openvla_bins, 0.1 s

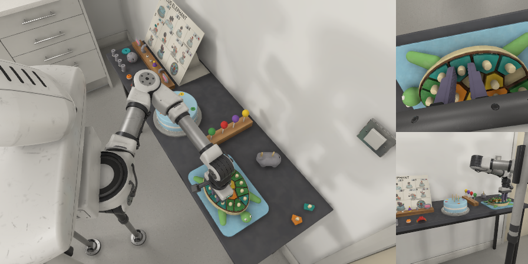R 70 238 1039, 0 57 82, -55 -69 47, 20. Base. Camera 1828, 0 -56 -83

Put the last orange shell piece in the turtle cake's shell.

128 124 123 128 128 128 60 128 128 128
